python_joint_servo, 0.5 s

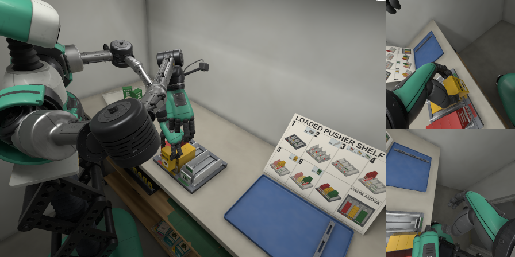R joints 121 49 -103 114 96 -115 153, 404 -219 333, 5 16 -99, -5 -99 -16, 51, tips 15 14 124, 24 80 126, 6 80 125, -10 40 66, -22 39 60. L joints 92 16 -101 99 80 -52 18, 386 -121 158, -5 13 -99, -35 93 14, 45, tips 16 -17 124, 24 -77 125, 6 -77 125, -10 -43 56, -22 -42 51. Torso joints 357. Base. Camera 174 -744 772, 36 72 -60, 91 -41 6
right.servo_j([2.105, 0.860, -1.803, 1.982, 1.679, -2.008, 2.671])
right.gripper.move(0.051)
right.move_thumb(0.015, 0.014, 0.124)
right.move_index(0.024, 0.080, 0.126)
right.move_middle(0.006, 0.080, 0.125)
right.move_ring(-0.010, 0.040, 0.066)
right.move_little(-0.022, 0.039, 0.060)
left.servo_j([1.605, 0.276, -1.756, 1.731, 1.397, -0.899, 0.307])
left.gripper.move(0.045)
left.move_thumb(0.016, -0.017, 0.124)
left.move_index(0.024, -0.077, 0.125)
left.move_middle(0.006, -0.077, 0.125)
left.move_ring(-0.010, -0.043, 0.056)
left.move_little(-0.022, -0.042, 0.051)
torso.move(0.357)
base.move(0.000, 0.000, 0.000)

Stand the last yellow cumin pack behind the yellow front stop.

right.servo_j([2.104, 0.861, -1.804, 1.982, 1.678, -2.007, 2.669])
right.move_thumb(0.015, 0.013, 0.124)
right.move_little(-0.021, 0.039, 0.059)
left.servo_j([1.598, 0.310, -1.759, 1.684, 1.394, -0.891, 0.205])
left.gripper.move(0.030)
left.move_thumb(0.019, -0.058, 0.109)
left.move_index(0.021, -0.054, 0.120)
left.move_middle(0.006, -0.055, 0.118)
left.move_ring(-0.011, -0.043, 0.056)
left.move_little(-0.021, -0.041, 0.051)
